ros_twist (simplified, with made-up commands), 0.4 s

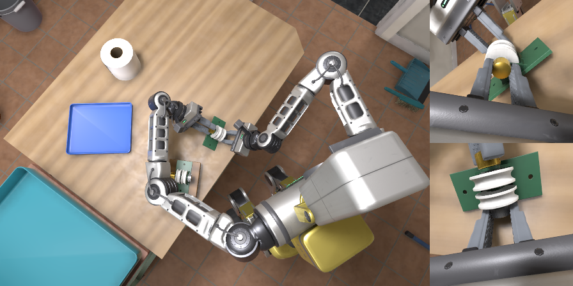R 363 75 26, 53 42 -74, 61 -79 0, 24. L 413 115 65, -66 -52 -54, 6 68 -73, 24. Base. Camera 189 229 1026, 17 -10 -98, -51 -86 0

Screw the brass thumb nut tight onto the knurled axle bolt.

right_twist: {linear: {x: 0.000, y: 0.000, z: 0.000}, angular: {x: 0.00, y: 0.00, z: 0.00}}
right_gripper: {position: 0.000}
left_twist: {linear: {x: 0.002, y: -0.001, z: -0.001}, angular: {x: 0.10, y: 0.09, z: 0.08}}
left_gripper: {position: 0.039}
cmd_vel: {linear: {x: 0.000, y: 0.000}, angular: {z: 0.000}}
